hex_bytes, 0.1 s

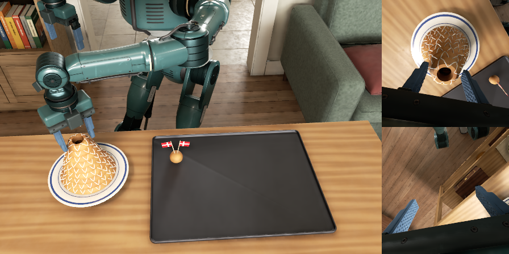R -394 563 924, 0 100 0, 86 0 -52, 110. L -284 617 551, 0 100 -1, 78 0 63, 63. Base. Camera 802, 0 72 69, 100 0 0

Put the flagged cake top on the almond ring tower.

8008008008008008000007F182577C7FC7FE7E470B800800800
